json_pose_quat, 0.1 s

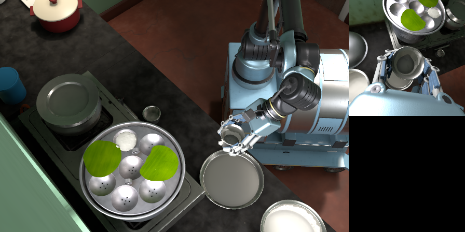R 423 633 332, 61 17 -77, 27 -96 0, 58. Camera 533 1147 1317, 5 -51 -86, -100 -6 -2
{"arm": {"position": [0.423, 0.633, 0.332], "rotation": [0.045, -0.932, -0.128, -0.336], "gripper": 0.058}}

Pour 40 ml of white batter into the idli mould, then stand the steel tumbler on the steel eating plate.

{"arm": {"position": [0.397, 0.632, 0.291], "rotation": [0.073, -0.920, -0.204, -0.327], "gripper": 0.020}}
